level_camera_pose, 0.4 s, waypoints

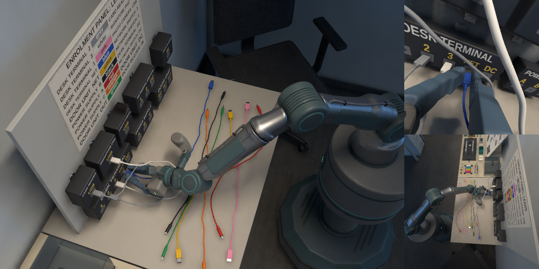R -242 1195 685, -86 36 36, 36 -8 93, 15. Base. Camera 1254, -1 82 57, 100 1 0
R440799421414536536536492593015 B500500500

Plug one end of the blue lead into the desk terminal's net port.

R437798422414535537536492593000 B500499500
